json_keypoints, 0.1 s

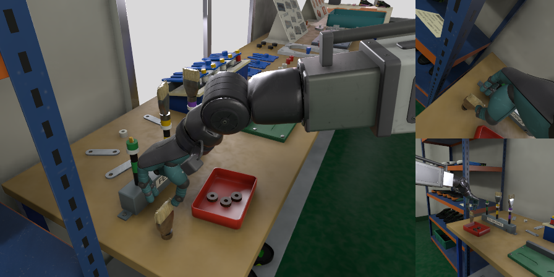R 652 222 102, 0 0 -100, 99 12 0, 32, tips 14 24 121, 24 71 123, 6 71 123, -8 31 78, -18 32 70. Camera 382 533 480, 42 -74 -53, -87 -49 0
{"arm": {"points": [652.4, 221.1, 222.2, 626.2, 218.6, 102.3, 677.7, 224.8, 102.2], "thumb": [14.5, 24.1, 121.4], "index": [23.8, 70.7, 123.0], "middle": [5.8, 71.1, 122.7], "ring": [-8.4, 31.4, 78.5], "little": [-18.1, 32.4, 70.1]}}

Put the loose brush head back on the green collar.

{"arm": {"points": [652.1, 221.1, 218.2, 625.9, 218.6, 98.3, 677.4, 224.8, 98.1], "thumb": [14.6, 24.0, 121.2], "middle": [5.8, 71.1, 122.6], "ring": [-8.4, 31.3, 78.3], "little": [-17.4, 32.1, 69.6]}}
